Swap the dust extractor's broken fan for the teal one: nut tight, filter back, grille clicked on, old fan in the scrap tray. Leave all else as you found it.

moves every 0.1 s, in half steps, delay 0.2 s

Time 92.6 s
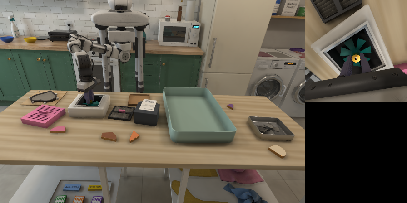C529 R420626471500600500451500413024e382560552

hold
hold
R497502501502498501510
hold
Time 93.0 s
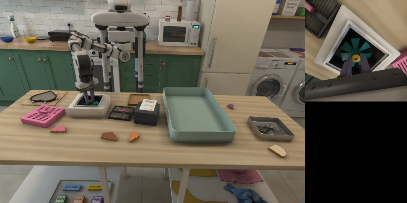C529 R420626471501600500434500425024e382559553

hold
hold
R500500500500500500500
hold
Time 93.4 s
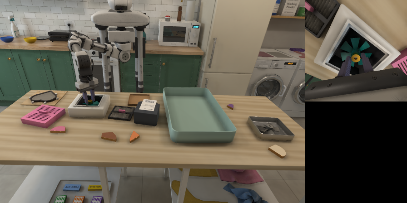C529 R419627471500600500434500425034e382559553

R500500500500492500500
R500500500500454500500
R500500500500412500500
R500500500500390500500
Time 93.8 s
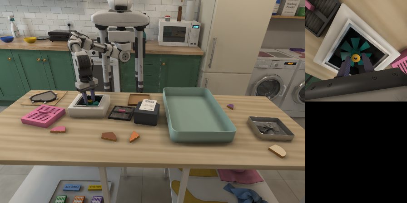C529 R419626471500600500444500417034e382560553

R500500500500386500500
R500502500500386500500
R501500498500386500500e492530494
R500500500502386501500
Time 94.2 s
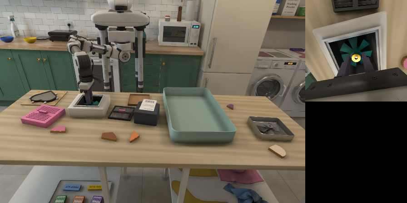C529 R419626471500600500521499402034e380565552

R500500500502386501500
R500500500501386498500
R500500500501386498500
R500502500500388500500
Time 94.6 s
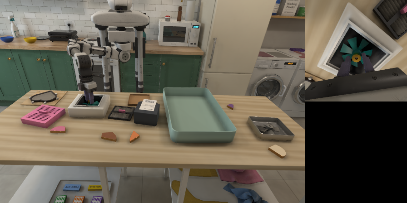C529 R419626471500600500586500449034e379570551

R502500501500388500500
R500500500500386500500
R500500500500386500500
R500502500503386499500
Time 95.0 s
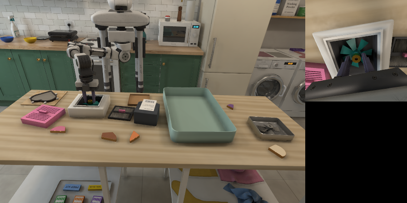C529 R419626471500600500596500528034e378574551

R500500500503386499500
R501500498500386500500
R500500500500386500500
R500500500501386498500
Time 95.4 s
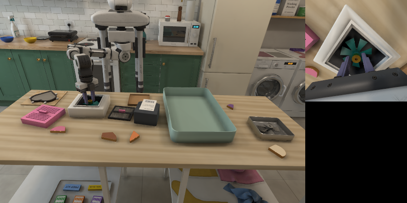C529 R420626471500600500545500590034e377577550

R500500500501386498500
R500500500500386500500
R500500500500386500500
R500500500502386501500
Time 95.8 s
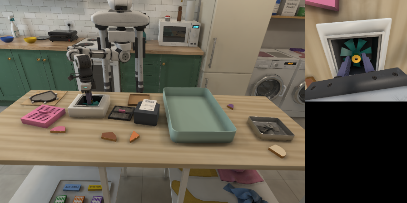C529 R419626471500600500465500593034e377580550

R500500500502386501500
R500500500501386498500
R500500500501386498500
R500502500500386500500
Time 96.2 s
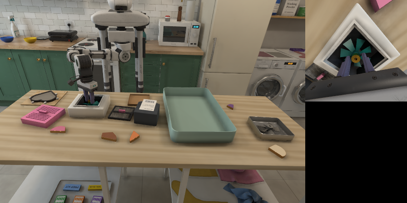C529 R419626471500600500407500537034e377582549

R502500501500394500500e501514496
R500500500502432501500
hold
R500500500500496500500
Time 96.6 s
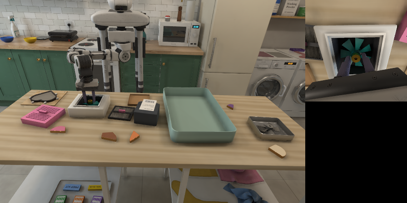C529 R419626471500600500405500469034e377584549

hold
R500500500500500500466
hold
hold
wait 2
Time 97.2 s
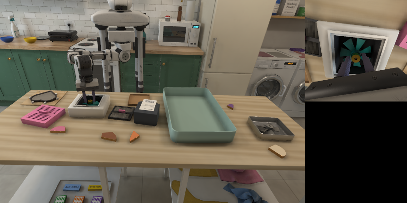C529 R419626471500600500405500467034e377584549

hold
R500500500500508500500
R500500500500546500500
R500500500500588500500
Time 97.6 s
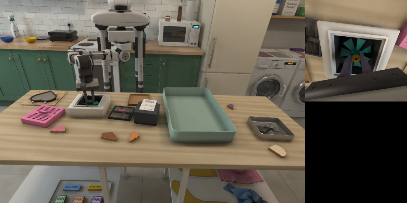C529 R420626471500600500405500468024e377584549

R500500500499608502500
R498500499499612502500
R498500499499614502500
R498500499499614502500
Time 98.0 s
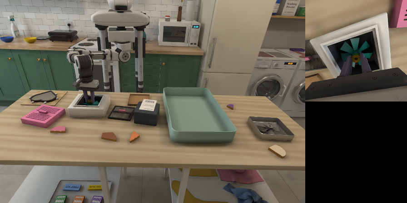C529 R420626471500600500404500528024e377582549

R498500499499614502500
R498500499499614502500
R498500499499614502500
R497500501498614503500
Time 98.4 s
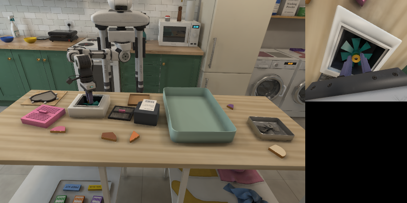C529 R420627471501600500455500590024e377580549

R497500501498614503500
R497500501499614502500
R497500501499614502500e502490501
R497500501499614502500
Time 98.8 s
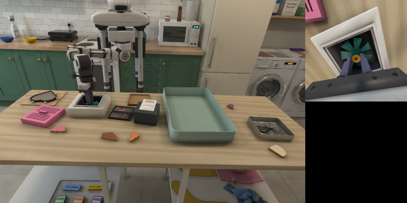C529 R420627471501600500535500594024e377577550

R497500501499614502500
R497500501499614502500
R497500501499614502500
R497500501501614503500
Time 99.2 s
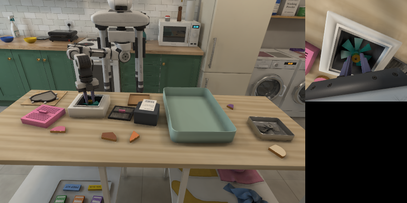C529 R420627471501600500593499538024e378575550

R499500502501614503500
R499500502501614503500
R499500502501614503500
R499500502501614503500
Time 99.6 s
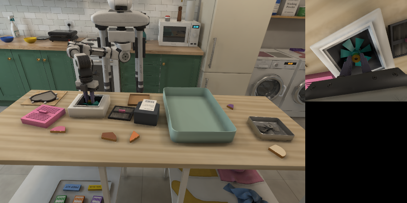C529 R420627471501600500591499458024e378571551

R499500502501614503500
R499500502501614503500e506482502
R499500502499614502500
R499500502500614500500
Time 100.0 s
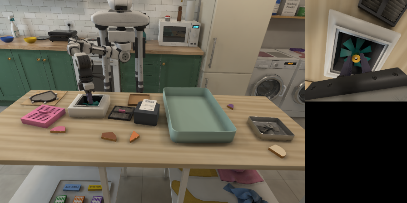C529 R420627471500600500531500405024e380566552

R497500501500614500500
R497500501500606500500
R498500499500568500500
R498500499502528501500
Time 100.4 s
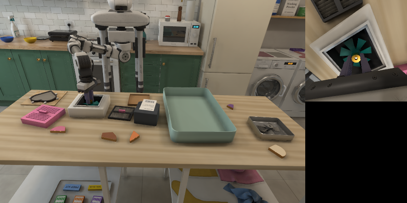C529 R420627471501600500452500412024e381561552

hold
hold
R497500501499498502510
hold
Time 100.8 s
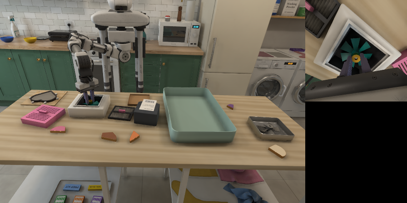C529 R420627471500600500434500425024e382560552

hold
hold
hold
hold
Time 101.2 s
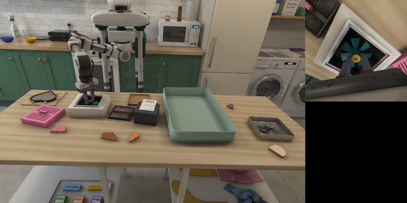C529 R419627471500600500435500424034e382560553

R501500498500492500500
R501500498501454498500
R500500500501412498500
R500500500500392500500
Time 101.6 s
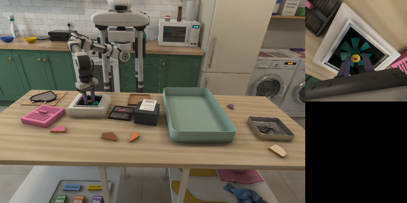C529 R419627471500600500445500416034e381561552

R502500501500388500500
R502500501500386500500
R500500500502386501500
R500500500502386501500
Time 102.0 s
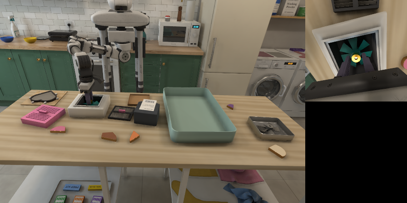C529 R420627471500600500522500402034e380566552

R500500500501386498500
R500500500501386498500
R500500500500386500500
R500502500500386500500e495524497
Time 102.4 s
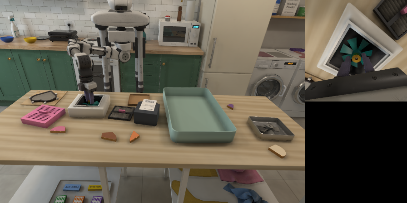C529 R419627471500600500586500450034e378570551

R500500500501386498500
R500500500501386498500
R501500498500386500500
R500502500500386500500
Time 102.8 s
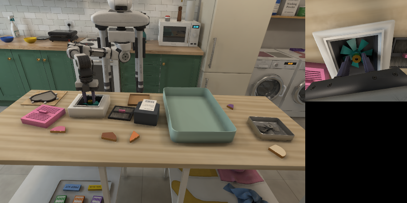C529 R419627471501600500596499529034e378575551

R500500500500386500500
R500500500500386500500
R500500500502386501500
R500500500502386501500
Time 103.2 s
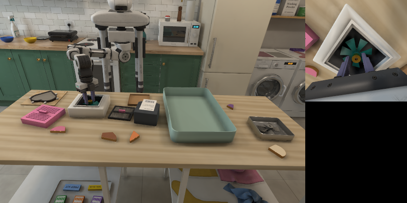C529 R419627471500600499544500590034e377578550

R500500500501386498500
R500500500501388498500
R500500500500388500500
R500500500500386500500
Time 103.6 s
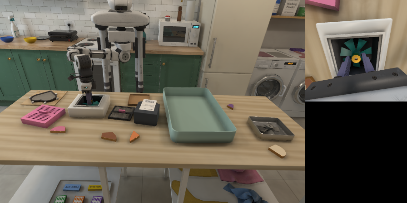C529 R419627471500600500464500593034e377580550

R500500500502386501500
R500500500503386499500
R503500499501386498500
R500500500500386500500
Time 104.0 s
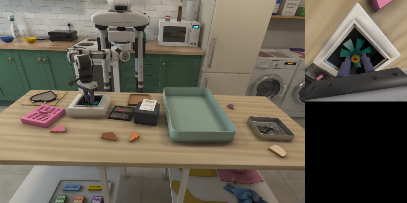C529 R419627471500600500407500537034e377582549

R500500500500394500500
R500500500500432500500
R500500500500472500500
R500500500
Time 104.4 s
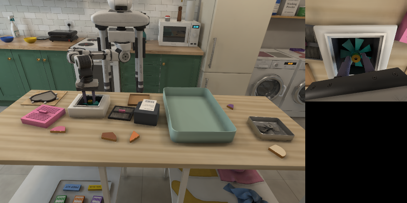C529 R419627471500600500405500469034e377584549

hold
R500500500500502500466
hold
hold
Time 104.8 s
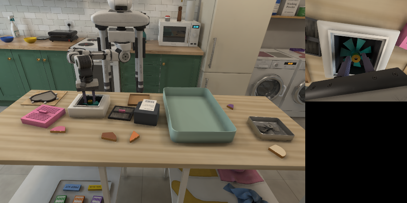C529 R419627471500600500406500467034e377584549

hold
hold
hold
R500500500500508500500
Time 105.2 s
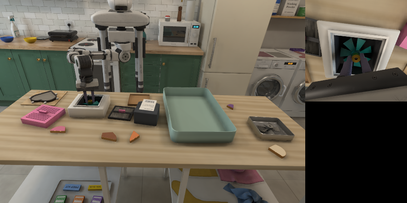C529 R420627471500600500406500467024e377584549

R500500500500546500500e500502500
R500500500500588500500
R500500500500608500500
R498502499499612502500
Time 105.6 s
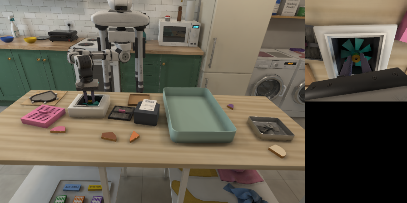C529 R420627471500600500400500498024e377584549

R498502499499614502500
R498502499499616502500
R498502499499614502500
R498502499499614502500
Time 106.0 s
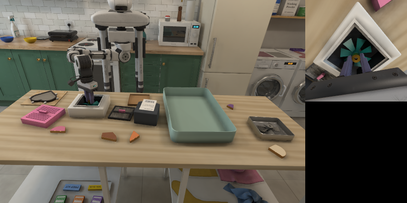C529 R420627471500600500430500572024e377581549

R498502499499614502500e500496500
R497502501499614502500
R497502501499614502500
R497502501499614502500
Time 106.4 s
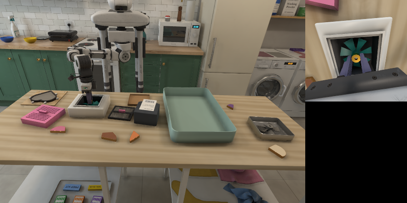C529 R420627471501600500505500600024e377580550

R497502501499614502500
R497502501499614502500
R497500501501616503500
R497500501501616503500
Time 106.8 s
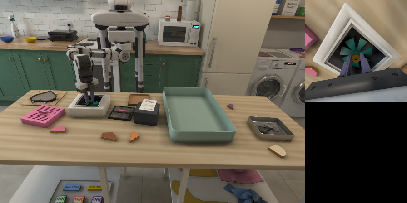C529 R420627471501600500577499564024e377577550

R499500502499614502500
R499500502499614502500
R499500502501614503500
R499500502501614503500
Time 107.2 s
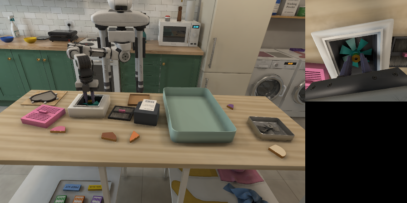C529 R420627471501600500599499487024e378573551

R499500502501614503500
R499500502501614503500
R499500502501614503500
R499500502499614502500
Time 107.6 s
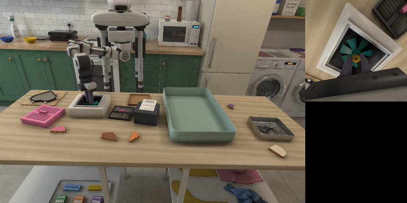C529 R420627471501600500558499418024e379569551

R499500502500614500500
R499500502500614500500e507482500
R499500502500614500500
R500500500500606500500
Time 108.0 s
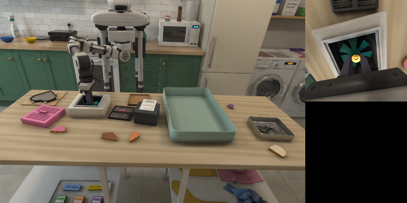C529 R420627471500600500480500402024e380564552

R498500499501568503500
R498500499500528500500
R498500499500506500500
hold
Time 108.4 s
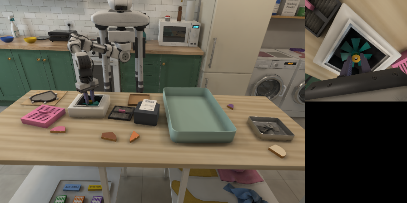C529 R420627471500600500434500425024e381561552

R498500499500498500510
hold
hold
hold
R500500500500492500500
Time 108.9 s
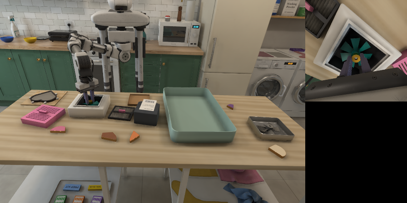C529 R419627471500600500434500425034e381561552

R502500501500454500500
R502500501500412500500
R500500500500390500500
R500500500502388501500
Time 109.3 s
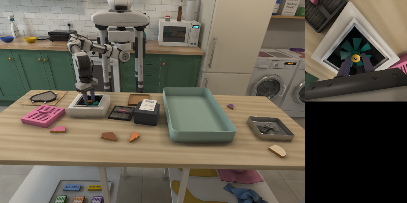C529 R420627471500600500461500408034e381563552

R500500500500386500500
R500502500500386500500
R500502500501386498500
R500500500502386501500
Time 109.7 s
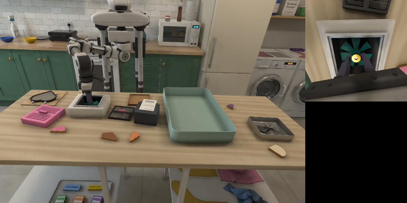C529 R419627471500600499541499409034e379568552

R501500498500386500500e495524497
R500500500500386500500
R500500500501386498500
R500500500502386501500
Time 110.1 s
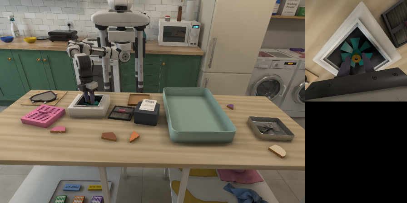C529 R419627471500600500595500468034e378573551

R500500500500386500500
R502500501501386498500
R500500500501388498500
R500500500500386500500
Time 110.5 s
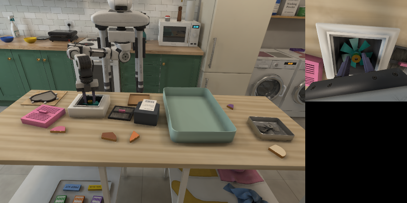C529 R419627471500600500588500548034e377576550

R500500500500386500500
R500500500502386501500
R500500500502386501500
R500500500501386498500
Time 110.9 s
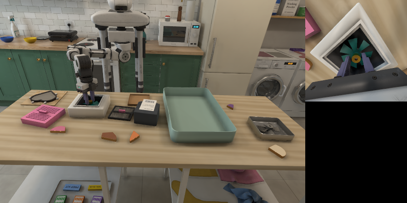C529 R419627471500600500525500597034e377579550

R500500500501386498500
R500500500500386500500
R500502500500386500500
R500500500503386499500
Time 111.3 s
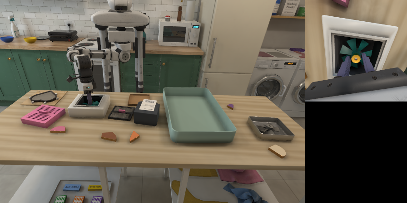C529 R419627471500600500446500584034e377581550

R500500500503386499500
R501500498500386500500
R500500500500388500500e499516497
R500500500500394500500
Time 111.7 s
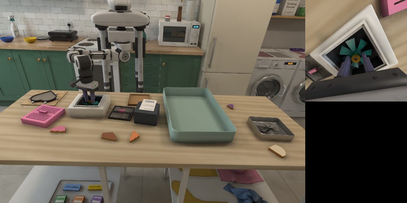C529 R419627471500600500402500518034e377583549

R502502501501432498500
R500500500500474500500
hold
R500500500500500500500
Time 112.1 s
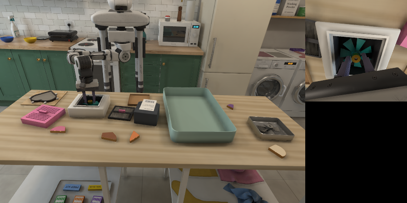C529 R419627471500600500405500468034e377585549

hold
R500500500
R501498498
R501496498500500500466
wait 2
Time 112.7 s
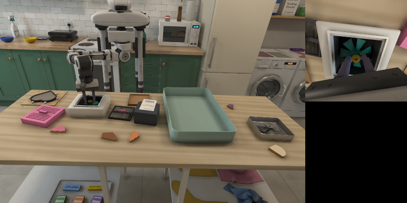C529 R420627471500600500405500468034e377585549

hold
hold
hold
R498500499500508500500
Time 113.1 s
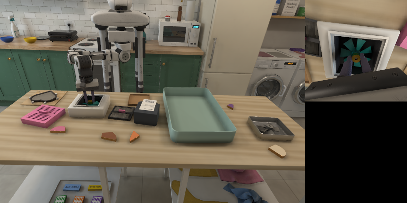C529 R420627471500600500405500468024e377585549

R498500499500546500500
R498500499499588502500
R500500500499610502500
R500500500499612502500
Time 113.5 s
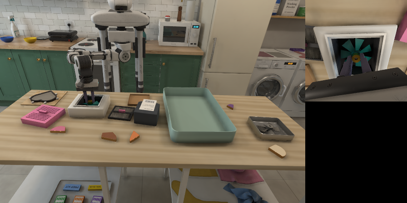C529 R420627471500600500400500499024e377584549

R500500500499612502500
R498500499499614502500
R498500499499614502500
R500500500499614502500
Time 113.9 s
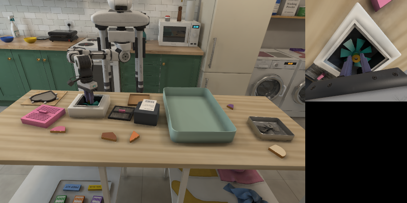C529 R419627471500600500430500572024e377582549

R501500498499614502500
R501500498499614502500
R499500497499614502500
R499500497499614502500
